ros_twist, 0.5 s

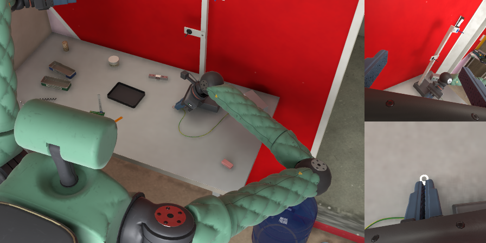R 761 21 16, -4 62 -79, 100 6 0, 3. L 709 393 469, 64 -77 -7, -74 -64 20, 110. Camera -444 -505 1423, 61 26 -75, 39 -92 0

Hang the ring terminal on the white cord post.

right_twist: {linear: {x: 0.000, y: 0.000, z: 0.067}, angular: {x: 0.00, y: 0.00, z: 0.00}}
right_gripper: {position: 0.000}
left_twist: {linear: {x: 0.000, y: 0.000, z: 0.000}, angular: {x: 0.00, y: 0.00, z: 0.00}}
left_gripper: {position: 0.110}
